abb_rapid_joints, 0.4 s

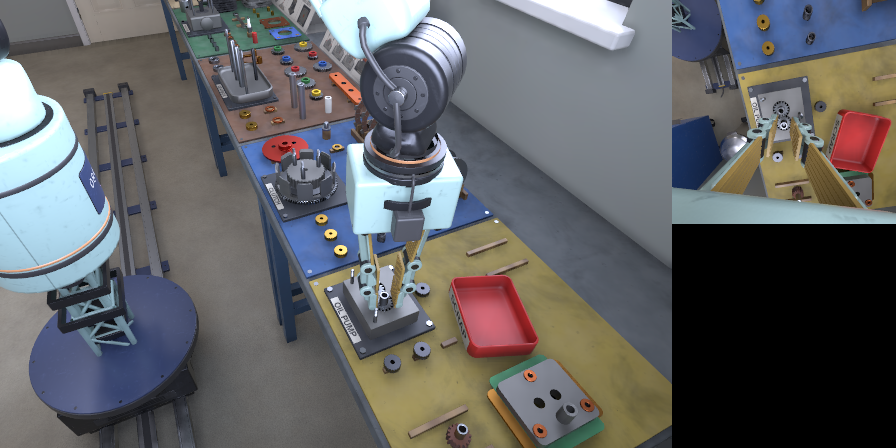R joints 48 45 97 0 38 -121, 570 -611 66, 0 0 -100, 95 -30 0, 26. Torso joints 152. Camera 344 -944 584, 29 66 -69, 92 -40 0
MoveAbsJ [48.5,45.3,97.1,-0.3,37.8,-120.6], vmax, fine, tool0;
g_MoveTo 25.9;
Set_torso [152.3];

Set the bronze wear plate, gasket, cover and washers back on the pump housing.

MoveAbsJ [48.5,44.6,97.0,-0.2,38.6,-120.6], vmax, fine, tool0;
g_MoveTo 25.7;
